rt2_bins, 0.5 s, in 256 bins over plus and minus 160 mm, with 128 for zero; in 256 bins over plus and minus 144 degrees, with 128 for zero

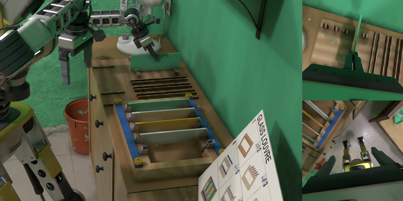R 278 -24 326, 0 0 -100, 0 -100 0, 110. L 246 673 83, 40 29 -87, 59 -80 0, 5. Base. Camera 908 -1083 941, -31 81 -50, 92 38 5

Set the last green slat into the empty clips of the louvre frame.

0 128 128 128 128 128 128 0 153 82 180 130 129 128 255 128 128 128
